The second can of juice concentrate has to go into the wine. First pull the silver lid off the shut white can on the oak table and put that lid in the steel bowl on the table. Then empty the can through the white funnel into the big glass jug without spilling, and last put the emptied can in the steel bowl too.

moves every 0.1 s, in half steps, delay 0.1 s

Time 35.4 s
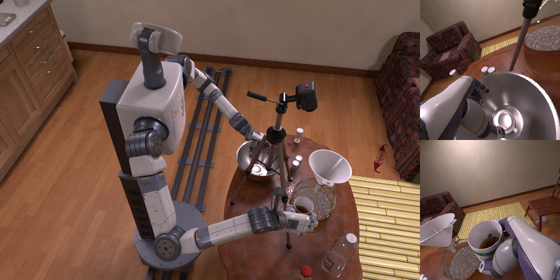C548 R580764399537562569588500452055t516510624i521578625m504581625r488581622l472576609e465770375 L563822516507596474401502483055t515501624i515406625m506456574r490460566l479461559e493773595

L471466530471490488500
L460470539469488486500
Rt502541490 L449474546471488488500
L439482551472486489500
L433494553475484489500e405450542
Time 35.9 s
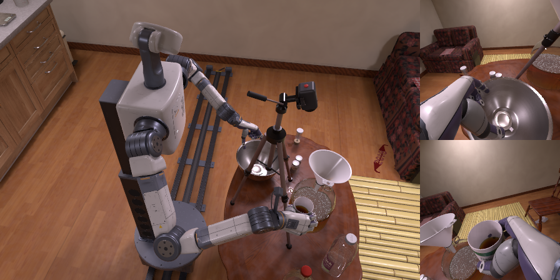C548 R580764399538562569588500452055t516510624i521578625m504581625r488581622l472576609e465770375 L553813525521585451404507472055t515501624i515406625m506456574r490460566l479461559e477764609

L426506554477484490500
L424518553478486491500
L421530550480486496500
L420542549483486498500
L428548543486488501500e372498451
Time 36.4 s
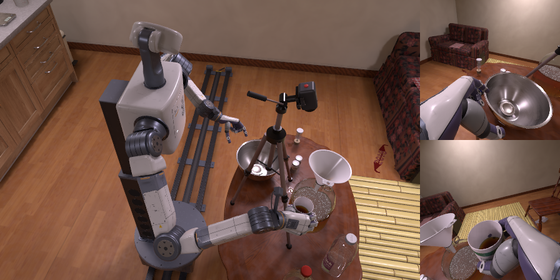C548 R580764399538562568588500452055t515510624i521578625m504581625r488581622l472576609e465770375 L534816538533572439409506458055t515501624i515406625m506456574r490460566l479461559e447753614

L433548537487490502500e386500442
L448540526489492504500
L466528518
L481518510496498502500
hold
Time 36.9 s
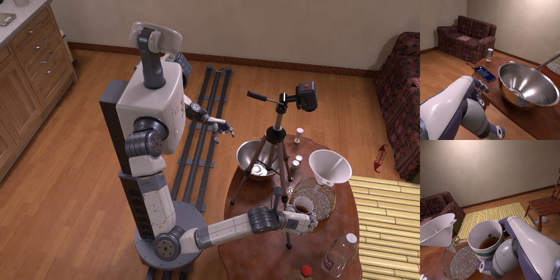C548 R580764399538562568588500452055t515510624i521578625m504581625r488581622l472576609e465770375 L520826545536567435412501452055t515501624i515406625m506456574r490460566l479461559e421753601

hold
hold
R506494502499498502500
R516488506
R533478511
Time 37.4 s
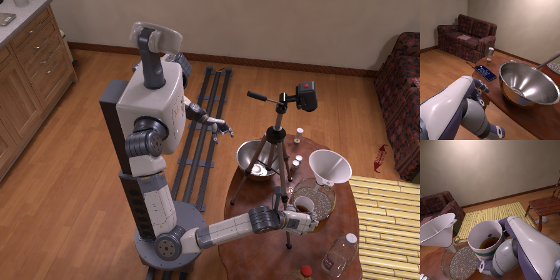C548 R581763400537563568588500453055t515510624i521578625m504581625r488581622l472576609e466770375 L520827546536566435413500451055t515501624i515406625m506456574r490460566l479461559e419754599

R548470515500498500500
R565460520499494502500
R577452525499494502500
R583446527499492502500
R581446529497490500500
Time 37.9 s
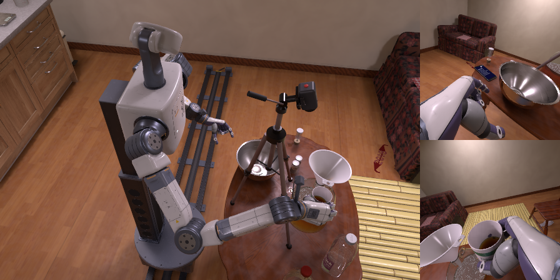C548 R597754405533564570590501457055t515510624i521578625m504581625r488581622l472576609e483764378 L520827545536566435413500451055t515501624i515406625m506456574r490460566l479461559e419754599

R581446529497488500500
R580448530497488500500
R574454531494488498500
R566462531491488495500
R551474529487488491500
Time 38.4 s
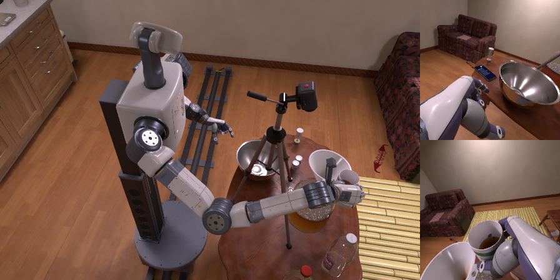C548 R618741413525566571595499468055t515510624i521578625m504581625r488581622l472576609e506748388 L520827546536566435413500451055t515501624i515406625m506456574r490460566l479461559e419754599

R540484527481490486500
R527494524478492483500
R520502523475492480500
R516508522473492479500
R514510523474494478500
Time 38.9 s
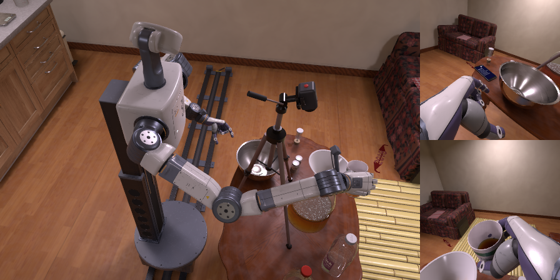C548 R627739419528575560596481479055t515510624i521578625m504581625r488581622l472576609e514741394 L520827546536566435413500451055t515501624i515406625m506456574r490460566l479461559e419754599

R514512526473492476500
R512510526472492478500
R512510526473492479500
R510512525476492479500
R510512525476492479500
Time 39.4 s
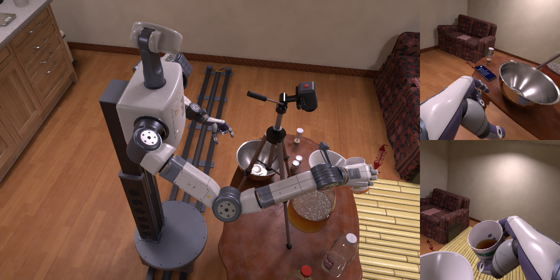C548 R631743425540581543591458493055t515510624i521578625m504581625r488580622l472576609e514745397 L520827546536566435413500451055t515501624i515406625m506456574r490460566l479461559e419754599

R510510522477492480500
R508510518480492483500
R505508515482492484500
R505504512483492485500t501541490i499477495m501490498r500493499
R506502511483492485500
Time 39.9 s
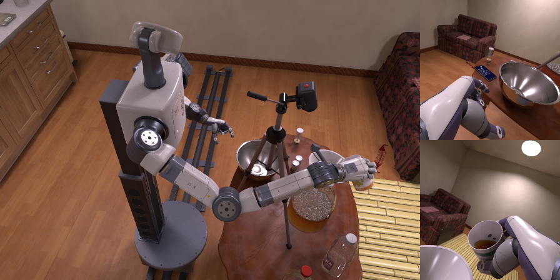C548 R634746430551580531582444509055t516510624i521578625m504581625r488580622l472576609e513748399 L520827546536566435413500451055t515501624i515406625m506456574r490460566l479461559e419754599

R506502511485492487500t503545487i499474494m500485497r500494499l500496500
R505502512485492487500
R505500512485492487500
R504500511486490485500
R503500508486490485500
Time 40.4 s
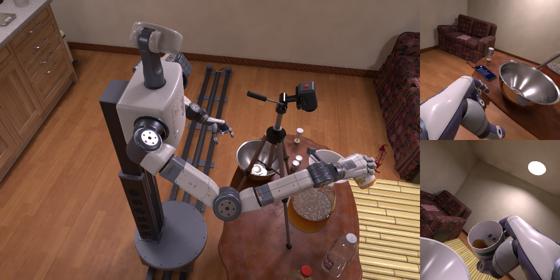C548 R636747433559577524574437523054t516510624i520578625m504580625r487580622l472572609e513748399 L520827546536566435413500451055t515501624i515406625m506456574r490460566l479461559e419754599

R502500507485490487500
R502500507485490487500
R502500510488490487500
R501500508488490487500
R499500510486490485500
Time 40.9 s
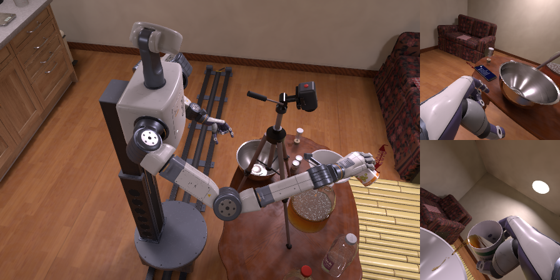C548 R637747435565573521564432537054t517510624i520578625m504580625r487580622l472572609e513748399 L520827546536566435413500451055t515501624i515406625m506456574r490460566l479461559e419754599

R498500509486490485500
R498500509488490487500
R498496509488490487500
R498496509486490485500
R498496509486490485500
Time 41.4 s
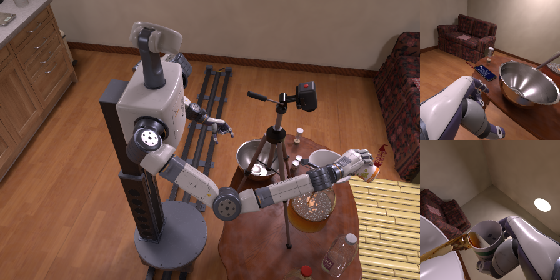C548 R637746437573565519549430552054t517510624i520578625m504580625r487580622l472572609e513749400 L520827546536566435413500451055t515501624i515406625m506456574r490460566l479461559e419754599

R496494510486488485500
R496492510486488485500
R495492509489490485500
R493492508488490484500
R493490508486490482500
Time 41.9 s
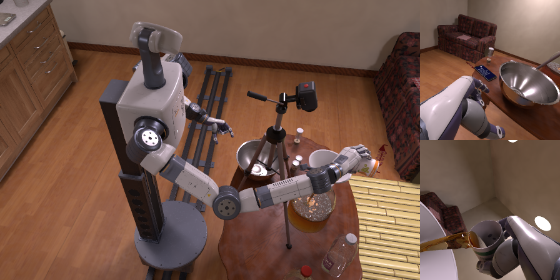C548 R637745440580557519534431564054t517510624i520578625m504580625r487580622l472572609e513751402 L520827546536566435413500451055t515501624i515406625m506456574r490460566l479461559e419754599

R494490510486490482500
R492492512486488480500
R491494511486488480500
R489494509486490480500
R489494509487490478500
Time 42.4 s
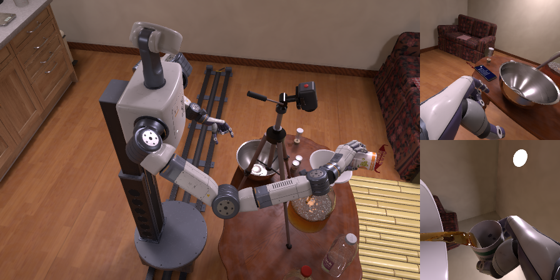C548 R635742442587544521515436575054t517510624i520578625m504581625r487580622l472572609e513754405 L520827546536566435413500451055t515501624i515406625m506456574r490460566l479461559e419754599

R489494509487490478500
R491496508489492482500
R492496506491492486500
R495498503494494489500
hold
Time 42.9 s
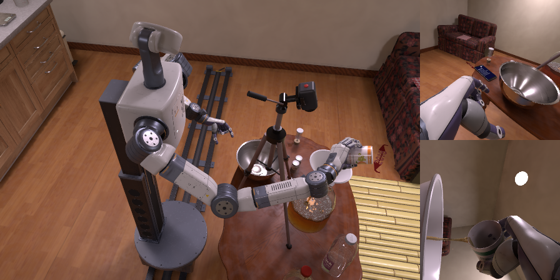C548 R632740444592532524498443582054t517510624i520578625m504581625r487580622l472572609e512756407 L520827546536566435413500451055t515501624i515406625m506456574r490460566l479461559e419754599

R499500502498500499500
R499500502498500499500
hold
hold
hold
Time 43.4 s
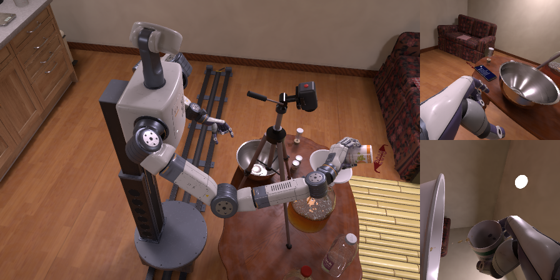C548 R632740445592530524496444583054t517510624i520578625m504581625r487580622l472572609e512757407 L520827546536566435413500451055t515501624i515406625m506456574r490460566l479461559e419754599

hold
hold
hold
hold
hold
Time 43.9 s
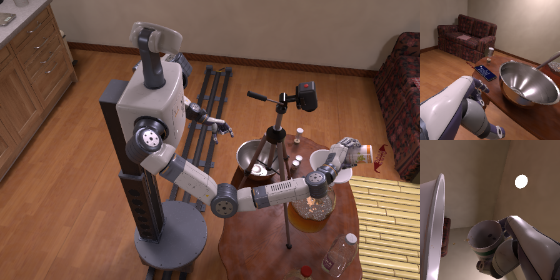C548 R632740445592530524496444583054t517510624i520578625m504581625r487580622l472572609e512757407 L520827546536566435413500451055t515501624i515406625m506456574r490460566l479461559e419754599

hold
hold
hold
hold
hold
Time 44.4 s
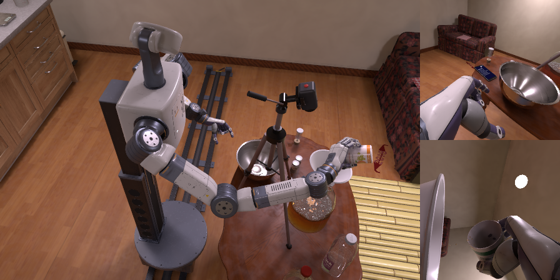C548 R632740445592530524496444583054t517510624i520578625m504581625r487580622l472572609e512757407 L520827546536566435413500451055t515501624i515406625m506456574r490460566l479461559e419754599

hold
hold
hold
hold
hold
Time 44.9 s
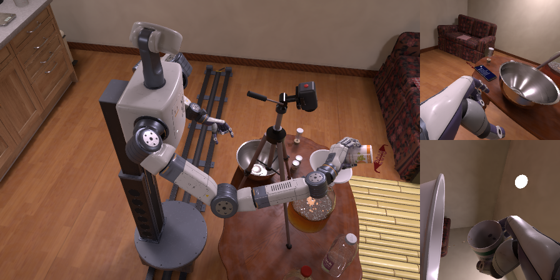C548 R632740445592530524496444583054t517510624i520578625m504581625r487580622l472572609e512757407 L520827546536566435413500451055t515501624i515406625m506456574r490460566l479461559e419754599

hold
hold
hold
hold
hold
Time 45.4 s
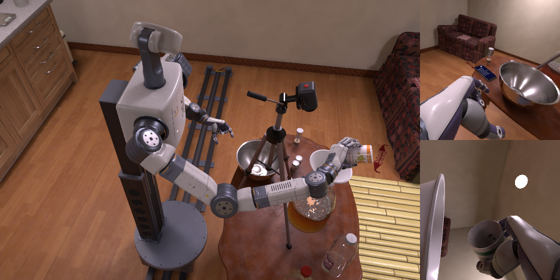C548 R632740445592530524496444583054t517510624i520578625m504581625r487580622l472572609e512757407 L520827546536566435413500451055t515501624i515406625m506456574r490460566l479461559e419754599

hold
hold
hold
hold
hold
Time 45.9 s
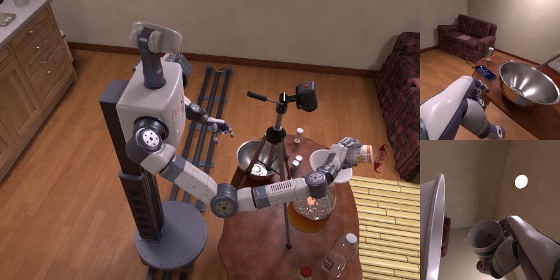C548 R632740445592530524496444583054t517510624i520578625m504581625r487580622l472572609e512757407 L520827546536566435413500451055t515501624i515406625m506456574r490460566l479461559e419754599

hold
hold
hold
hold
hold
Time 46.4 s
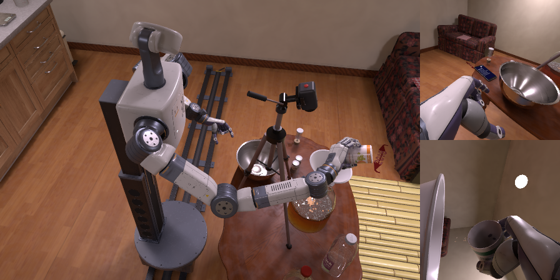C548 R632740445592530524496444583054t517510624i520578625m504581625r487580622l472572609e512757407 L520827546536566435413500451055t515501624i515406625m506456574r490460566l479461559e419754599

hold
hold
hold
hold
hold
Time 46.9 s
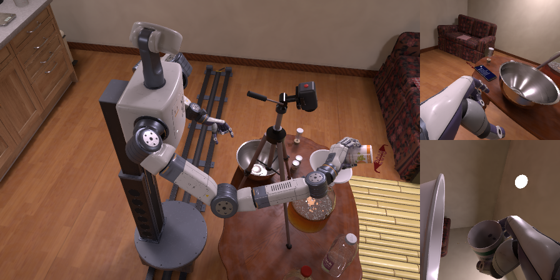C548 R632740445592530524496444583054t517510624i520578625m504581625r487580622l472572609e512757407 L520827546536566435413500451055t515501624i515406625m506456574r490460566l479461559e419754599

hold
hold
hold
hold
hold
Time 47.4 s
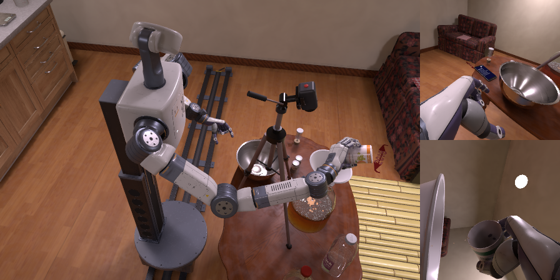C548 R632740445592530524496444583054t517510624i520578625m504581625r487580622l472572609e512757407 L520827546536566435413500451055t515501624i515406625m506456574r490460566l479461559e419754599

hold
hold
hold
hold
R504502498503502505500
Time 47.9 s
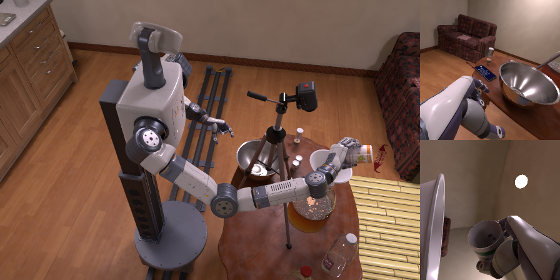C548 R632740445592530524496444583054t517510624i520578625m504581625r487580622l472572609e512757407 L520827546536566435413500451055t515501624i515406625m506456574r490460566l479461559e419754599

R507502495506504511500
R511504491511508518500e503488487
R513506488517510526500e503484481
R515510483522516533500
R516514482525520538500
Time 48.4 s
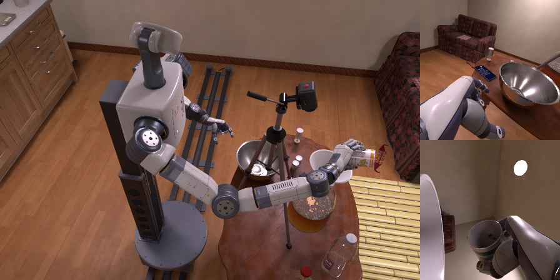C548 R635742442588542522511436576054t517510624i520578625m504581625r487580622l472572609e513754405 L520827546536566435413500451055t515501624i515406625m506456574r490460566l479461559e419754599

R514514481528520538500
R513514479529522536500
R509512481531524535500
R504506480531524535500
R500504479533524535500
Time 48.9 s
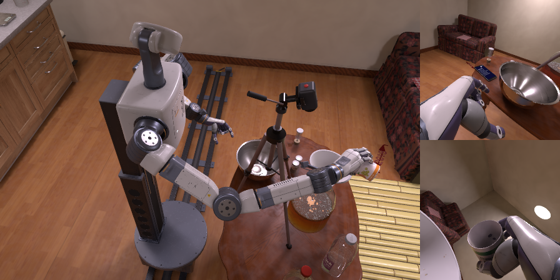C548 R637746437574564520548429552054t517510624i520578625m504581625r487580622l472572609e513749400 L520827546536566435413500451055t515501624i515406625m506456574r490460566l479461559e419754599

R496496478532524531500
R483490477527522524500
R469480475519518514500
R447468469510512498500
R428458463502508483500
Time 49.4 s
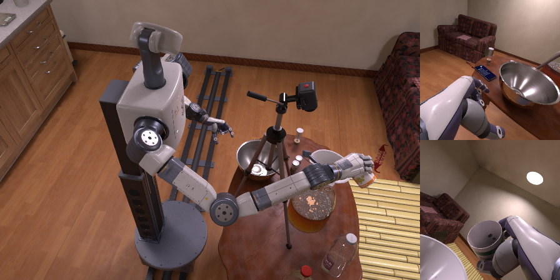C548 R632744431564574523569432525054t517510624i520578625m504581625r487580622l472572609e511748394 L520827546536566435413500451055t515501624i515406625m506456574r490460566l479461559e419754599

R413458463495502472500
R404462464492500466500
R397478463489498464500
R393494467491496462500
R392512471494494465500
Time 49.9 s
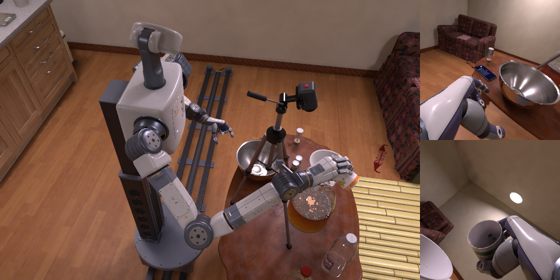C548 R609734421582554518548417529054t517510624i520578625m504581625r487580622l472572609e490760380 L520827546536566435413500452055t515501624i515406625m506456574r490460566l479461559e419754599

R391528476495492466500
R393542483498492469500
R397552490498492472500
R402562496498492475500
R405566502500492479500
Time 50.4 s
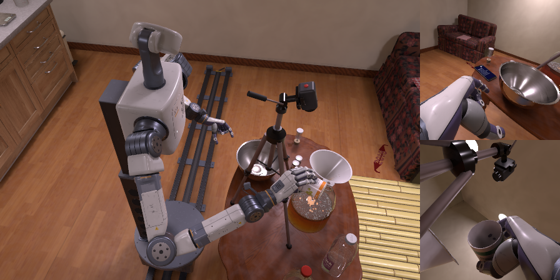C548 R581742416593530522521408534054t517510624i520578625m504581625r487580622l472572609e459765368 L520827546536566435413500452055t515501624i515406625m506456574r490460566l479461559e419754599

R406572507502492483500
R409574513500490484500
R406576522502490486500
R410574527502492489500
R409574534505492491500e449496506
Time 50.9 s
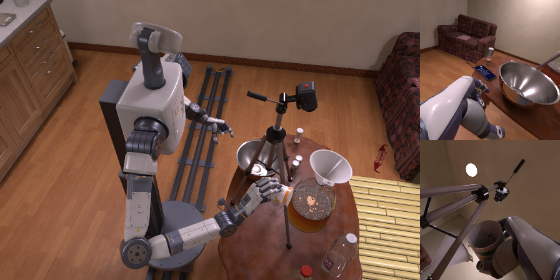C548 R555761421594515530504406534054t517510624i520578625m504581625r487580622l472572609e438763365 L520827546536566435413500452055t515501624i515406625m506456574r490460566l479461559e419754599

R411570541505490494500e457498507
R411566547505490497500e460504512
R414562552506492500500
R417556558509492502500
R418552563509490505500
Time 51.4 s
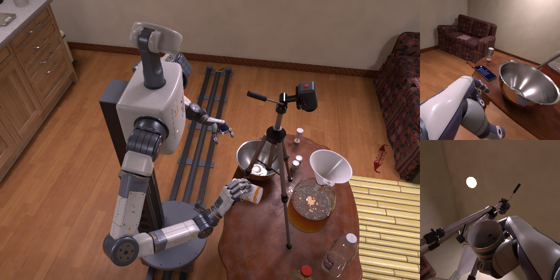C548 R532777433592510538498405530054t517510624i520578625m504581625r487580622l472572609e425764368 L520827546536566435413500451055t515501624i515406625m506456574r490460566l479461559e419754599

R418546569511490509500
R422540573512492513500
R428534578514492518500
R437528583514490520500
R455524594514492520500
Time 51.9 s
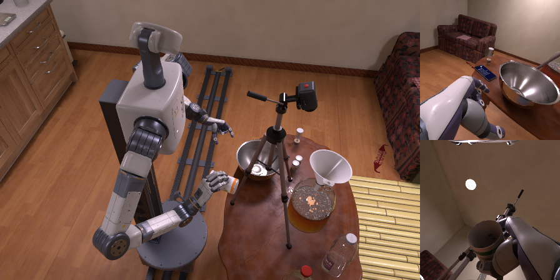C548 R511788453587515547507402519054t517510624i520578625m504581625r487580622l472572609e415767376 L520827546536566435413500451055t515501624i515406625m506456574r490460566l479461559e419754599

R474520599512494516500
R500514603509496508500e508554566
R522512605506498500500
R543508599504502495500
R557508596503504497500
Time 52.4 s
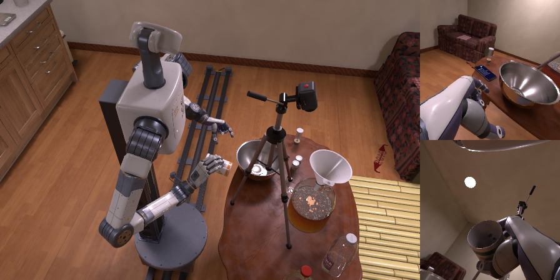C548 R509793480584518551514402510054t517510624i520578625m504581625r487580622l472572609e414780392 L520827546536566435413500451055t515501624i515406625m506456574r490460566l479461559e419754599

R565512592503504500500
R571518589503506505500
R575526584505506512500
R579532580507508519500
R580540573507510525500
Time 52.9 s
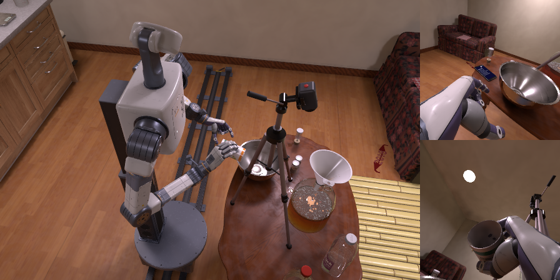C548 R525797502586518547518402506054t517510624i520578625m504581625r487580622l472572609e426793419 L520827546536566435413500451055t515501624i515406625m506456574r490460566l479461559e419754599

R578546569509510532500
R570546559509510535500e538502590
R558540549508508534500e538498566
R543530533504506525500e527498545
R527518518503504518500e513498530
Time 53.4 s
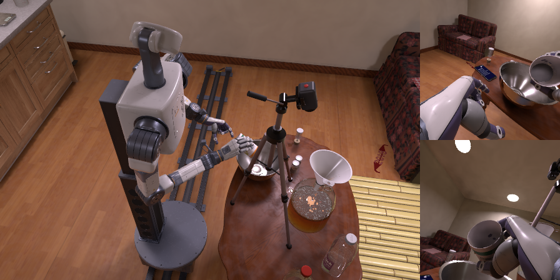C548 R546809520582539543545411495054t517510624i520578625m504581625r487580622l472572609e437795444 L520827546536566435413500451055t515501624i515406625m506456574r490460566l479461559e419754599

R512510508
hold
hold
hold
hold
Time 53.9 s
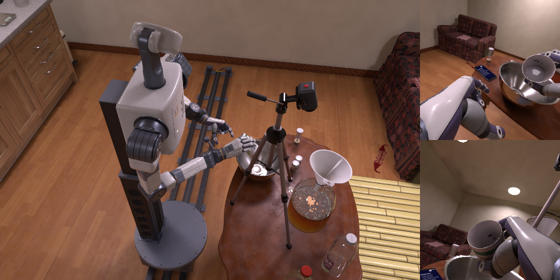C548 R548811522580543542550414494054t517510624i520578625m504581625r487580622l472572609e439795448 L520827546536566435413500451055t515501624i515406625m506456574r490460566l479461559e419754599

hold
hold
hold
hold
hold
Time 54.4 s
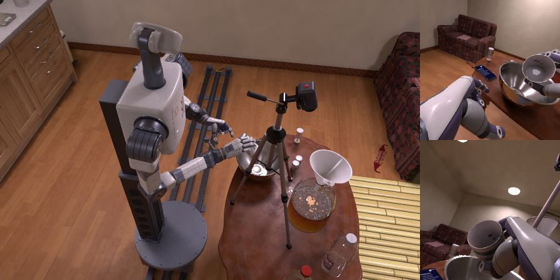C548 R548811522580543542550414494054t517510624i520578625m504581625r487580622l472572609e439795448 L520827546536566435413500451055t515501624i515406625m506456574r490460566l479461559e419754599

hold
hold
hold
hold
hold
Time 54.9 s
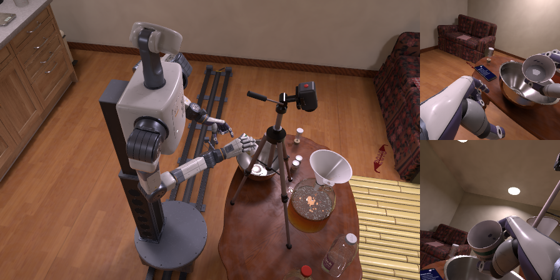C548 R548811522580543542550414494054t517510624i520578625m504581625r487580622l472572609e439795448 L520827546536566435413500451055t515501624i515406625m506456574r490460566l479461559e419754599

hold
hold
hold
hold
hold
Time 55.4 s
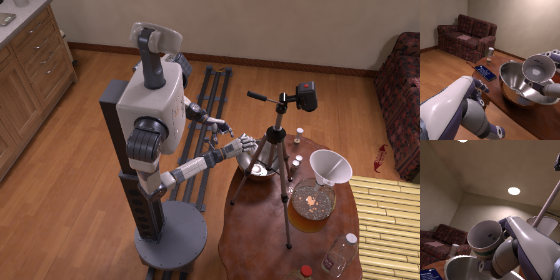C548 R548811522580543542550414494054t517510624i520578625m504581625r487580622l472572609e439795448 L520827546536566435413500451055t515501624i515406625m506456574r490460566l479461559e419754599

hold
hold
hold
R510494495505502497500e515502492
R521486492512504495500e537504482
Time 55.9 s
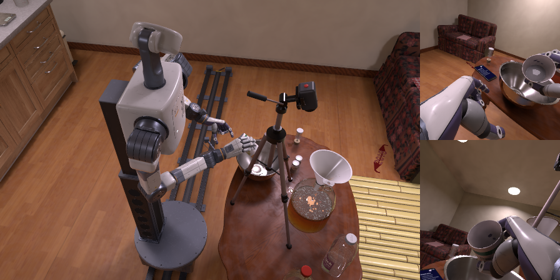C548 R548811522580543542550413494054t517510624i520578625m504581625r487580622l472572609e439795448 L520827546536566435413500451055t515501624i515406625m506456574r490460566l479461559e419754599

R539478486522504493500e561504473
R553472480534504492500e576500474
R557470478540502497500e578496475
R555474479541500504500e571494477
R546482484539496513500e557494478
